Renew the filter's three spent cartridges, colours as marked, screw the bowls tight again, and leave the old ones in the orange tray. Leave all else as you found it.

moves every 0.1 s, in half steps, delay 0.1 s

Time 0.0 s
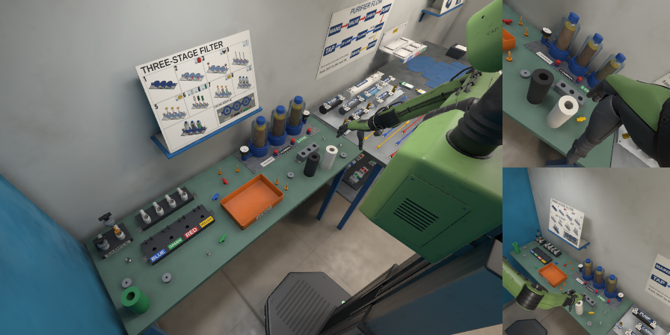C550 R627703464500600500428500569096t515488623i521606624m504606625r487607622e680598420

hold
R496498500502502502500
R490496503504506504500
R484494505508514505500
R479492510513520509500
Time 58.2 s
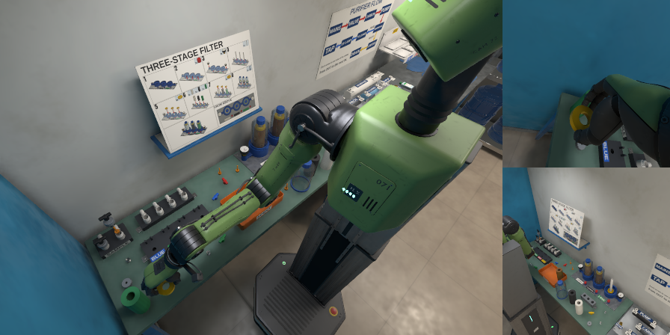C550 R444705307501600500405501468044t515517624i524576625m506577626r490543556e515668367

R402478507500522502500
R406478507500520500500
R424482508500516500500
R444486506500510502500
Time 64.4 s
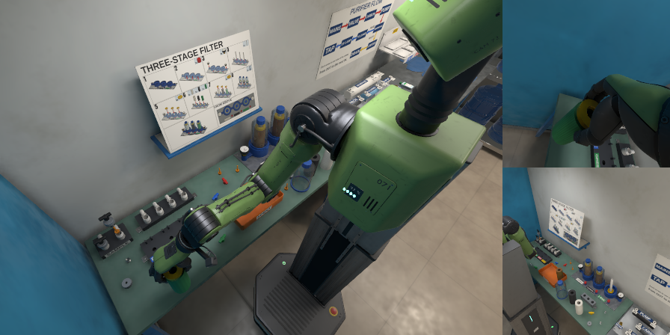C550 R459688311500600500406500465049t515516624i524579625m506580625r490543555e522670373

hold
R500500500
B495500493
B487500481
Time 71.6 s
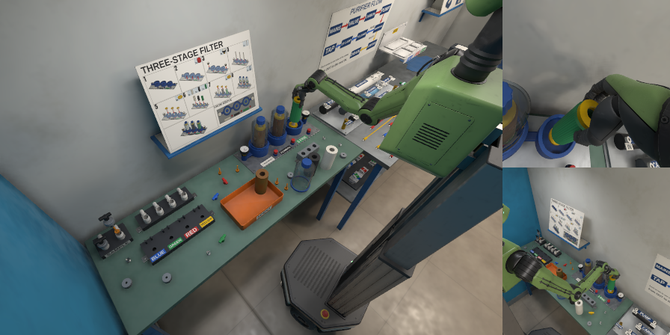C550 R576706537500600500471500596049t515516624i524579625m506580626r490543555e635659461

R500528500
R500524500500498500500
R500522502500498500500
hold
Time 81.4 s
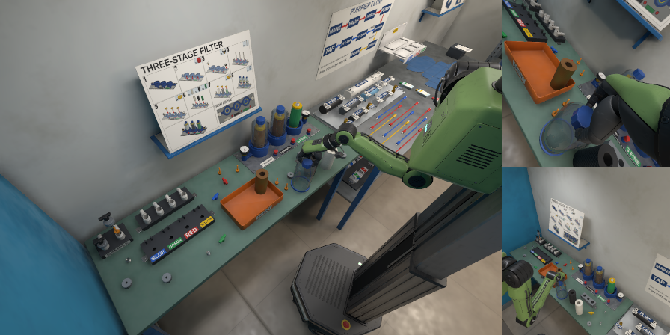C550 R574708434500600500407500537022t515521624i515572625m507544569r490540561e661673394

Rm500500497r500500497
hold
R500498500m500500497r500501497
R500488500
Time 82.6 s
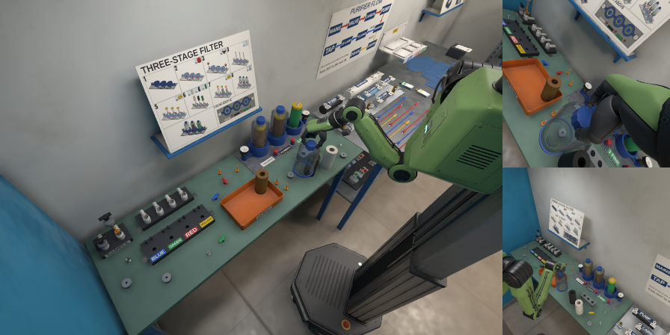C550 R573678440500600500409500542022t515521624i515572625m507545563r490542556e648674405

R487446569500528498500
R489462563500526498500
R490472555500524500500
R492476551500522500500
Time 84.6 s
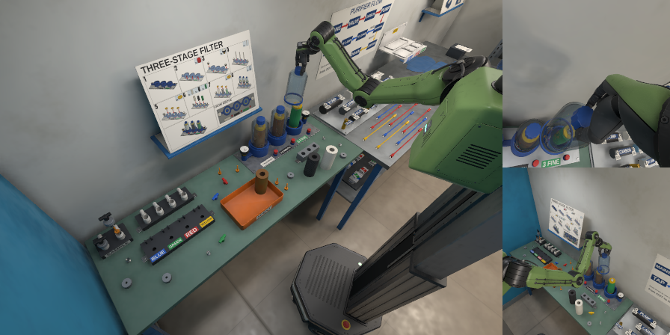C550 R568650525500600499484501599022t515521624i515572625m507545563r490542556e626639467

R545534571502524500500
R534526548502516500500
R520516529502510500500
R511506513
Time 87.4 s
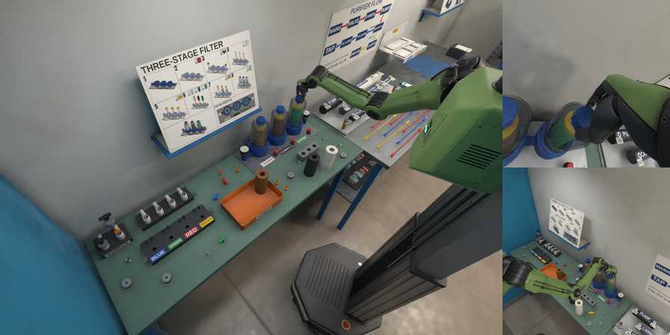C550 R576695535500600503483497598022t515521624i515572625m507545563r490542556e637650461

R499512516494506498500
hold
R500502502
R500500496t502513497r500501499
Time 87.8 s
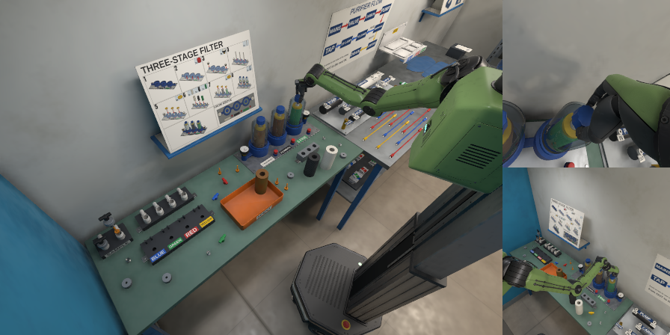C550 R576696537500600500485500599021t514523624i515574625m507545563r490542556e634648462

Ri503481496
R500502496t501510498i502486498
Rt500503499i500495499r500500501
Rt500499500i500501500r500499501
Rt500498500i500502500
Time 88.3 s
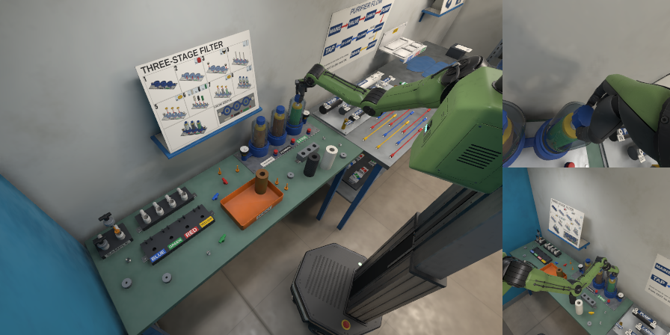C550 R576696537500600500485500599023t514522624i514576625m507545563r490543556e634648462

Rt500496500i500502500
R502498496t500495500i500503500
R502498494500502500500t500493500i500505500m500499505r500499504
R503498486t501494500i501505500m500499506r500498506
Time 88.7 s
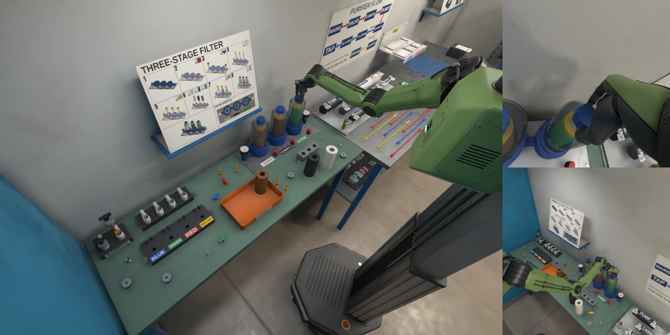C550 R576696536500600500486500599030t514517624i514580625m507544564r490542557e635648462

R508498477500502500500i501503500m500500506r500498506
R520500474500506500500i501500500m500500506r500499505
R532500472500510500500i500495500m500500505r500500504
R532502466i499490500
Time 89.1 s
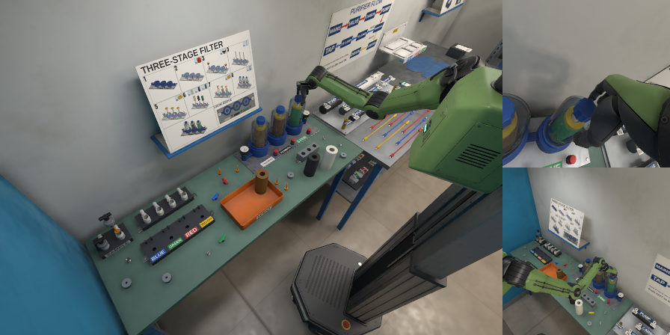C550 R579696532500600500490500599040t515513624i516593625m507544572r490540565e640651460

R521502458i500485500m500500502
R497500460500494500500i501483501
R472500470500488500500i502485500
R453502489498484500500i503490500
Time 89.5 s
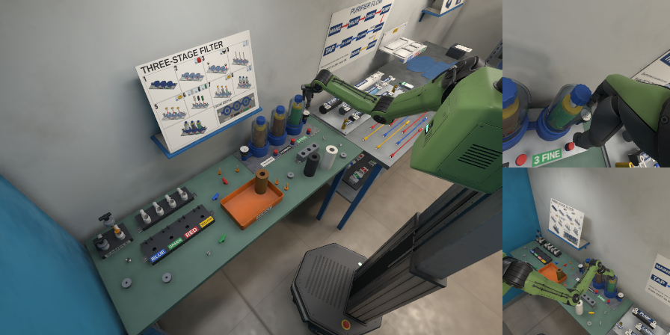C550 R582696526500600500488500599032t515513624i513577625m507544574r490540566e645654458

R442502508500484500500
R450506528500488500500i502505501
R467508541i501512502
R495508542498502498500i500517502
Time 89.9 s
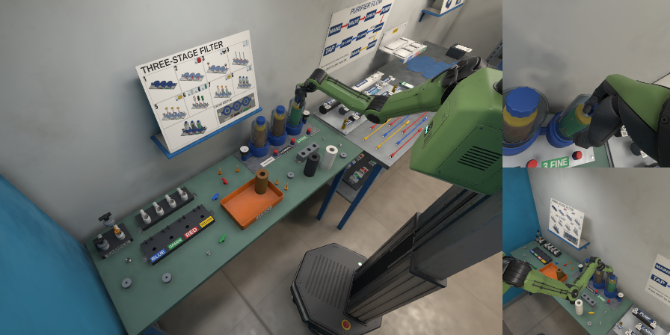C550 R572696528500600500480500598028t515513624i517569624m507544574r490540566e636652459

R517506535500508498500i499516501
R540504519500512500500i498516501
R550502502500516500500i497511500
R549504482500514498500i496502500
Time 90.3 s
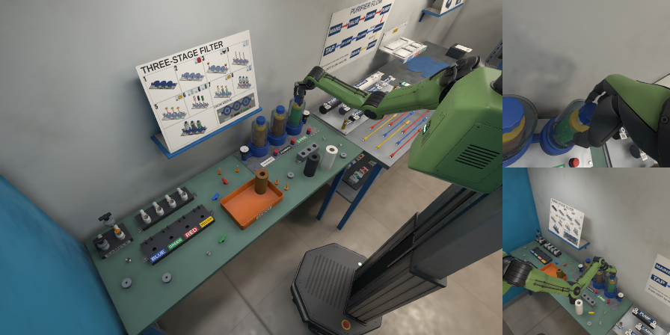C550 R577697533500600500487500599040t515513624i518593625m507544574r490540566e638651460

R538502467500510498500i497494500
R513502461500502500500i498490501
R491500463500494500500i500488501
R472500474500488500500i501487501
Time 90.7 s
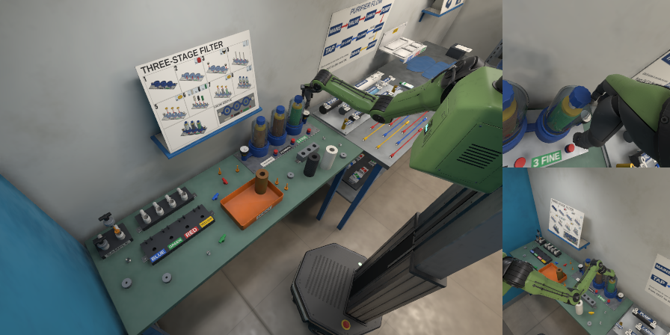C550 R582697527500600500490500599039t515513624i512591625m507544574r490540566e645654458

R453500487500484500500i503487500
R440502506500482500500i503491500
R436504525500484500500i502501500
R457508541i501511501
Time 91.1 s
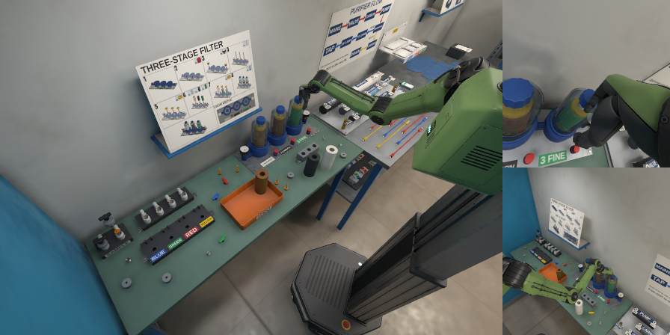C550 R574696526500600500480500598027t515513624i516566624m507544574r490540566e639653458

R487510545500500500500i500516501
R523506534500508500500i500514501
R542498519500514500500i499512500
R552500498500516498500i498508500
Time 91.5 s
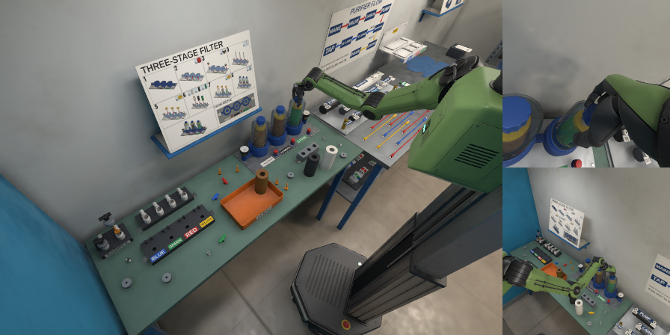C550 R575698533500600500484500599038t515513624i518588625m507544574r490540566e636650460

R547502482500514500500i497499500
R531500482500510500500i498492501
Ri498488501
R498498496i499489500
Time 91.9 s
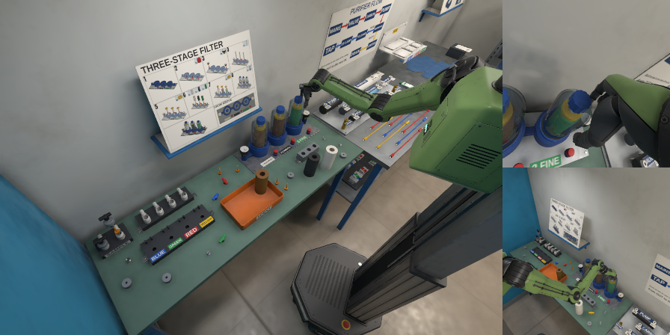C550 R582698531500600500491500600039t515513624i514589625m507544574r490540566e643653460

Ri500489500
Ri501490500
R496500496500498500500i502490500
Ri503490500
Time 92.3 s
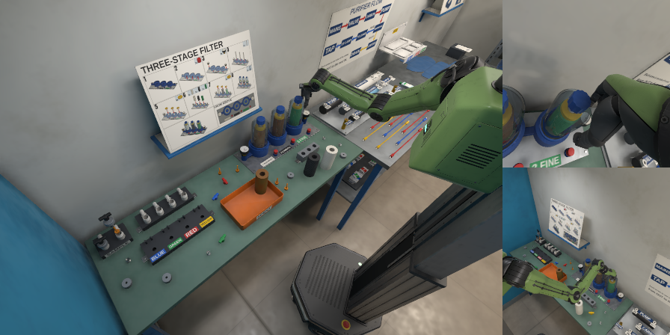C550 R582698531500600500491500600036t515513624i513585625m507544574r490540566e642652460

hold
R496500494i503491500
Ri503491500
R493500492i503491500
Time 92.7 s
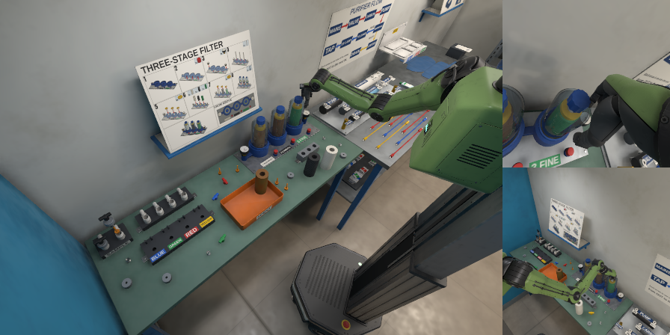C550 R582698531500600500491500600035t515513624i514583625m507544574r490540566e643652460

R496500476i504491500
R493502462500494500500
R479502463500488500500
R460502477500482500500
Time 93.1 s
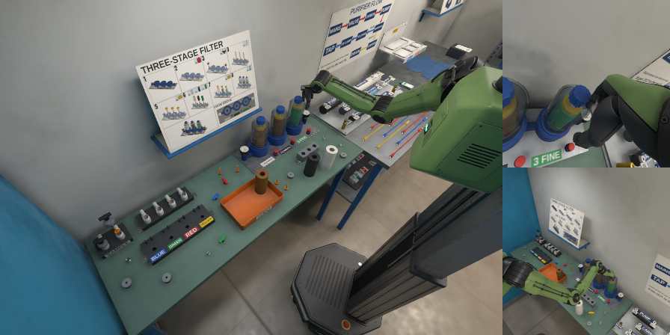C550 R582698526500600500489500599032t515513624i515576625m507544574r490540566e645655458

R446504500500482500500i503499500
R443506522500484500500i502505501
R459508539i501512502
R479508544i500517502
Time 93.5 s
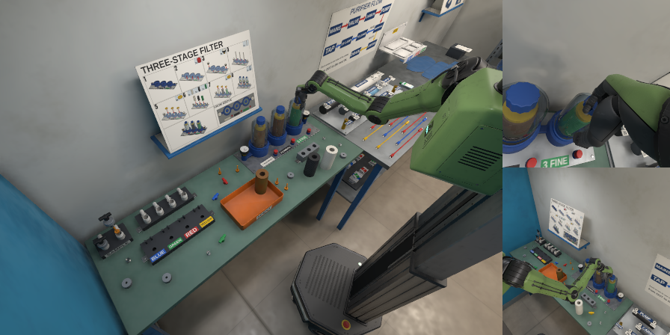C550 R572698528500600501479499598028t515513624i518568625m507544574r490540566e637653458

R487504535498498500500i500517501
R486498523500496500500i500515500
R494496525500500500500i497504500
R508496527500506500500i497497500
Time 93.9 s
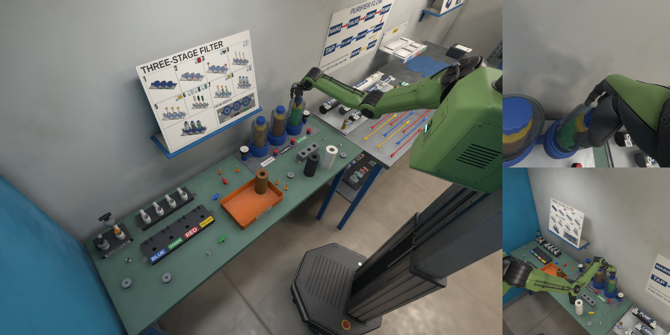C550 R571699534500600500478500597037t515513624i518586625m507544574r490540566e632648461

R524498522500510500500i498495500
R531500512502508498500t500502501
R522500502505486488500t500501501i499500500
R506498498508462475500t501513499i501488499m500500499r500500499
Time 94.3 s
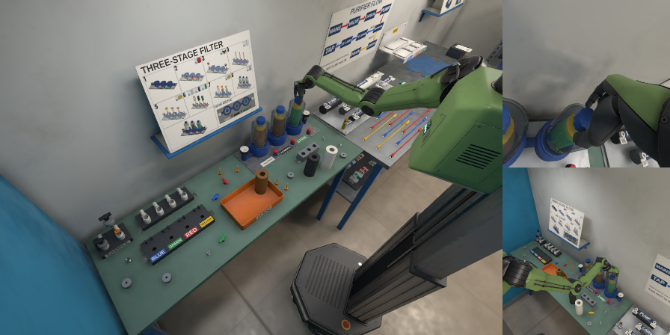C550 R576698538504600501478500598034t515514625i515581625m507544574r490540566e634648462

R496498494510450469500t500501500i500497500m499500500r500500501
R492500495512448469500t501516497i502483497m500500499r500500499
R494502494516448473500t499495500i499503500m500500501r500500501
R498502494516452477500t499498500i499501500
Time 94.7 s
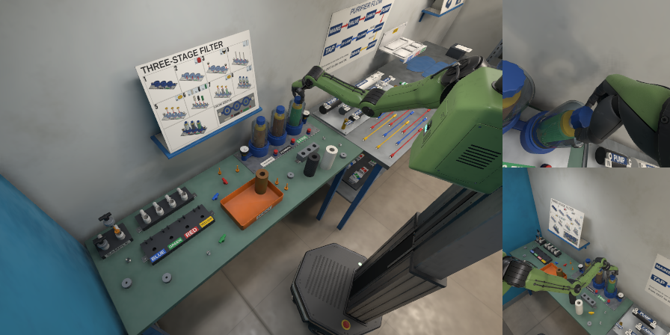C550 R575698537522596515444500583023t516521624i516574625m506544574r490540566e634649461

R500502496511470485500t499515497i501485497m500500499r500500499
Rt502534490i504467490m500500497r500500497
Rt505541483i507458482m500500497
R498500498498506502500m500500497r500500497
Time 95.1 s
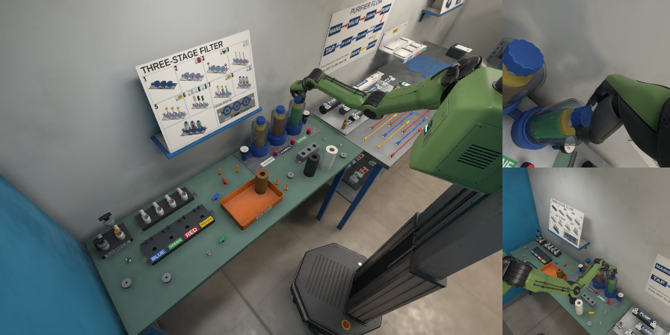C550 R575698537526594523434500575020t515523624i514572625m506544572r490540564e635650460

R500498502491524513500t505542482i507459482m500500497r500500497
R502498504486544523500m500500497
R504498506484554529500t507542482m500500497r500500497
R504500504484556529500t510542482m500500497
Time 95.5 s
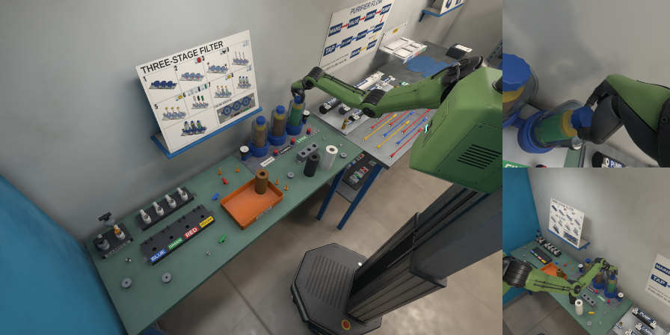C550 R575698537516598509455499589019t509524624i518572625m506544568r490540560e634648462

R506500504486556531500m500500497r500501497
R508500503490554533500
R508500501494550533500t516542482i504459482m500500497r500501498
R510500499496546532500
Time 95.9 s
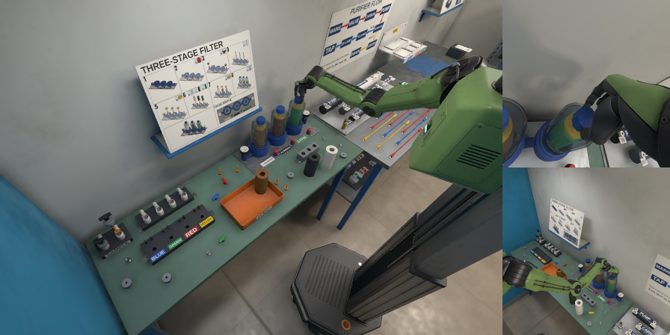C550 R575698537494600500491499600018t505525623i518572625m506544565r490541557e635649462

R510502499499542534500t520541481i504459481m500501498r500501499
R512502499501538534500
R512502497503532534500t523541482i505459482r500501499
R510504497504526532500
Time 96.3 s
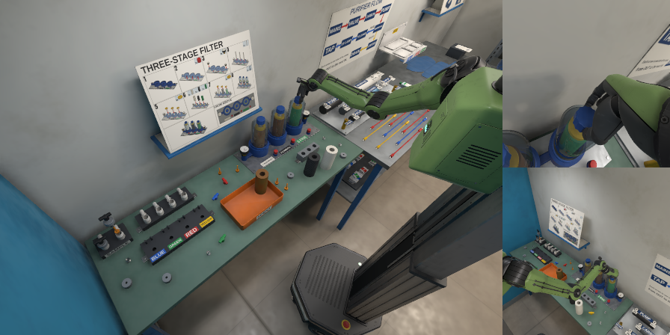C550 R575698537472596505517499599017t502527622i517573625m506545563r490542556e641651460

R510504499503516520500
Rt526539482
hold
hold
R500500500500500500500
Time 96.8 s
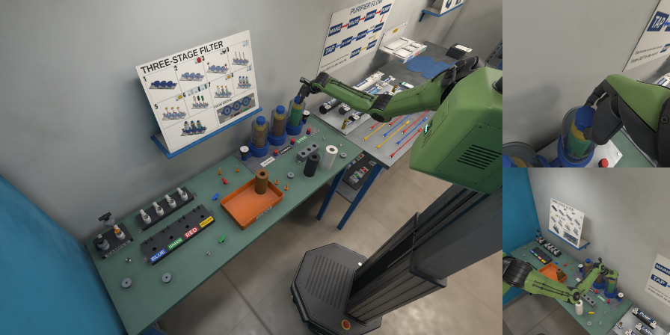C550 R575698537464593509522500597017t503527622i517574625m506545563r490543556e644653460

hold
hold
hold
hold
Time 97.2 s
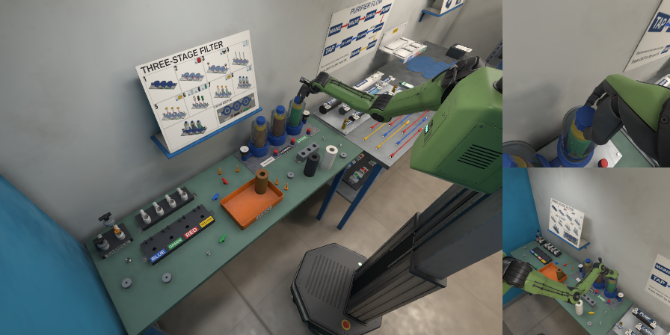C550 R575698537464593508521500598017t503528621i517574625m506545563r490543556e643653460

Rt518524493i502471491
Rt503504500i500495500
Rt500499500i500501500
Rt500498500i499502500
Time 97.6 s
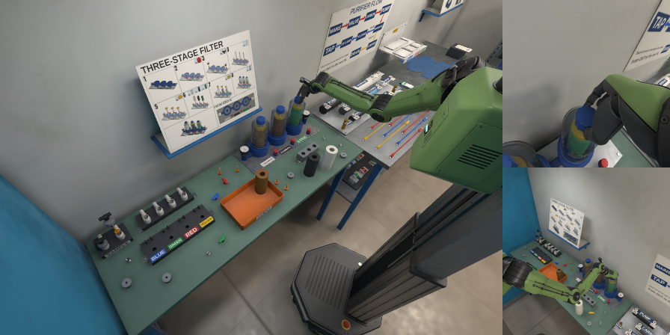C550 R575698537464593508522500598019t501526622i518576626m506545563r490543556e643653460

Rt501497500i499503500
R502500502t503492501i499505500m500500502r500499502
Rt508489502i498506500m500499506r500499505
Rt510492502i499503499m500498507r500499505
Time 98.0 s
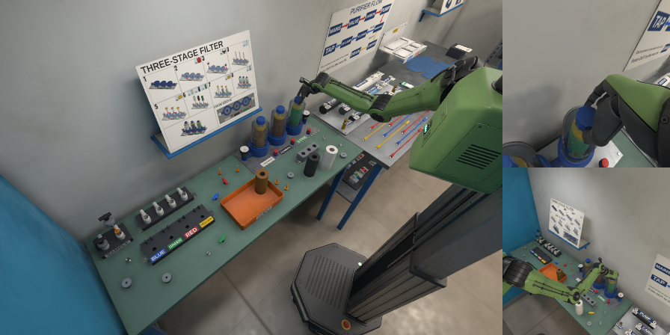C550 R575698537464593508522500597029t505519623i516581626m506544565r490542558e644653460

R500490500500504502500t508494501i499501499m500499507r500499506
R504466500500508502500t505498501i499498500m500500505r500499505
R499450492500508502500m500501504r500499504
R478450476500498502500t502500500
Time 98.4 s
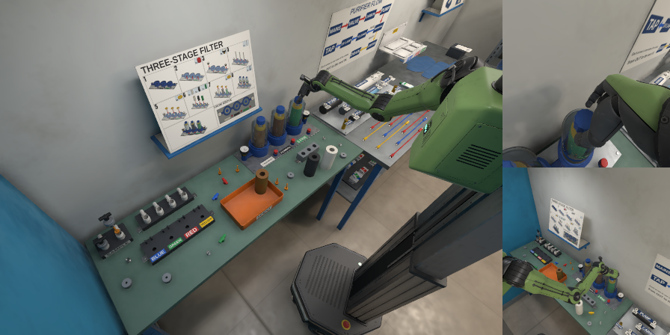C550 R575692537463592510526500596034t513513624i515581626m506543573r490540565e645652460

R451464456500486502500t501500500r500500501
R427480437500474502500t501500500r500500501
R417494430500468502500
R417500430500468502500
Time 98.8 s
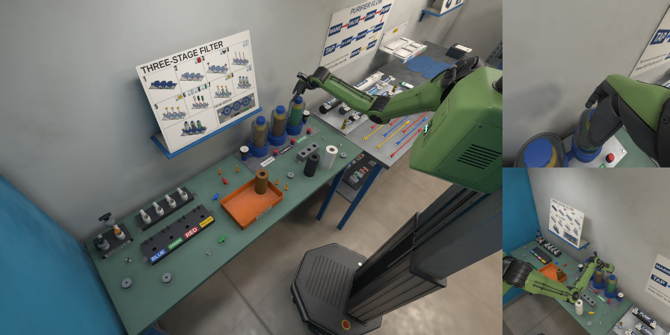C550 R562687525461592504511500599034t515513624i515580626m506544574r490540566e640655456

R427510439500472502500
R449530458500478502500
R472548476500486502500
R489552491500492502500
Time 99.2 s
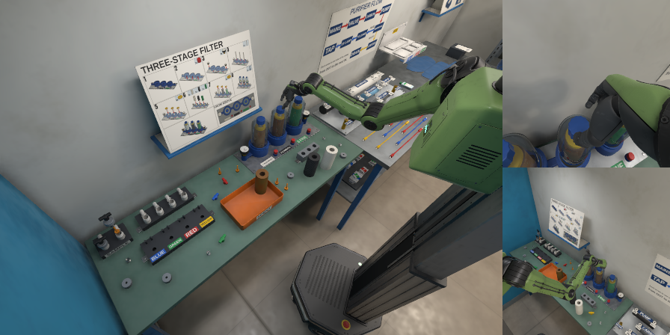C550 R551693516460591498495500600034t515513624i515580626m506544574r490540566e634657451

R498542496t500507500i500493499
R500522500500498500500t500512500i500488499
R500506500t500511500i500488500
Rt500501500i500499500
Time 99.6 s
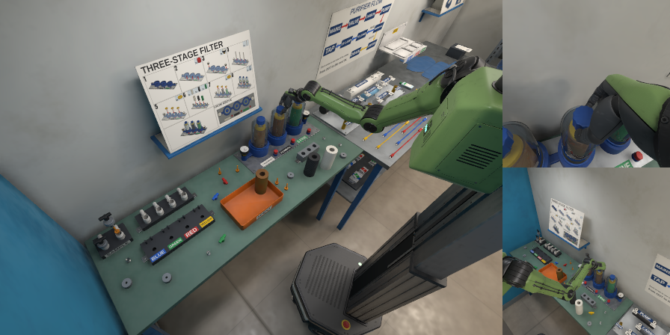C550 R551698516459591497493500600023t515521625i514574626m506544574r490540566e634658449

Rt501513497i502485497m500500499r500500498
Rt503530490i505468489m500500497r500500497
Rt505540483i507458481r500500497
Ri507459482m500500497r500500497
Rt504537486i506461484m500500497r500500497
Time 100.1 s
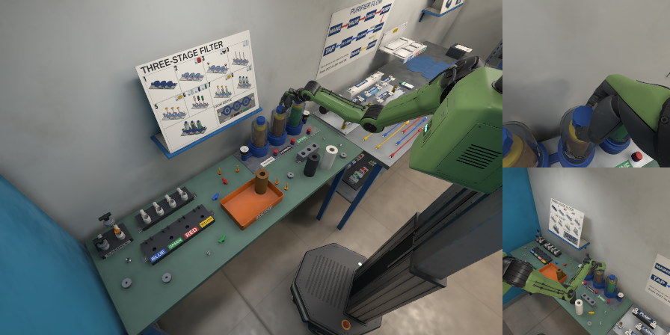C550 R551698515459591497493500600020t515523624i515573625m507544571r490540563e634658449

Rt503529491i505468490m500500497r500500497
Rt503526492i505471491m500500497r500500497
Rt502525492i503472491m500500497r500501497
Rt502530490i502467488m500500497r500501497
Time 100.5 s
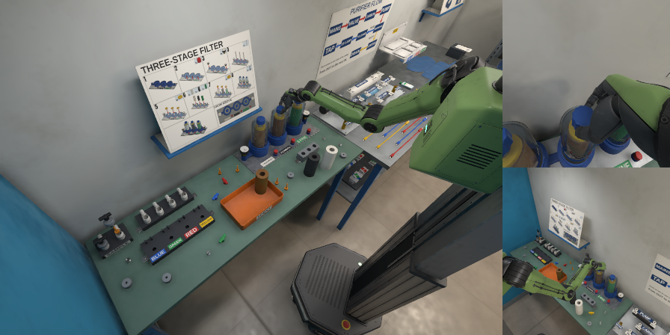C550 R551698516459591497493500600021t516523624i518573626m507544567r490540559e634658449

R496500498500496496500t503536486i504462484m500500497
R496500498501488482500t505538485i507460484m500500497r500501498
R494498500504478472500t506542482i508457480m500501498
R492498499506470467500r500502499
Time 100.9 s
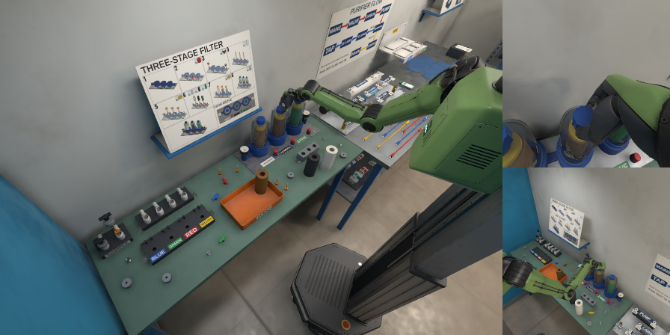C550 R551698516467594496487500599021t516523624i515572625m507544563r490542556e630656450

R490498499508464467500t503542482
R490498497510460469500
R490498495512456469500
R488498495514452471500t496542482i508458481
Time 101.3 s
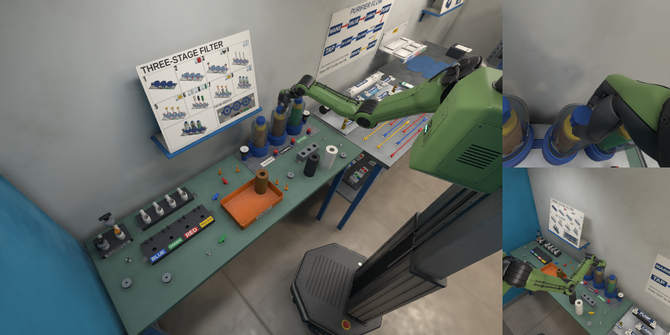C550 R551698516490599497463500593020t523523624i514572625m507545563r490543555e625653452

R485500493516450471500t493541482
R487500491520448472500
R489500489522446474500t491541482i508457480
R491502489524446476500
